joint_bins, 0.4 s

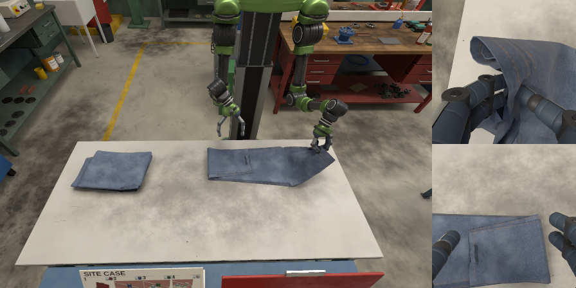R joints 10 5 136 48 -106 95, 524 -202 302, 59 0 -81, 1 -100 0, 99, tips 0 -59 146, 12 57 147, -12 58 147. L joints 14 9 117 34 -107 86, 559 297 200, 39 22 -89, 9 -98 -20, 3, tips 0 19 143, 12 -1 146, -12 -1 146. Torso joints 687. Base. Camera 1281 -311 1114, -65 3 -76, 3 100 1

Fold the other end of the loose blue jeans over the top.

128 128 128 128 128 128 202 128 128 128 128 128 128 128 128 128 102 130 140 105 127 148 0 128 128 128 128 128 128 128 128 128 128 128 128 128
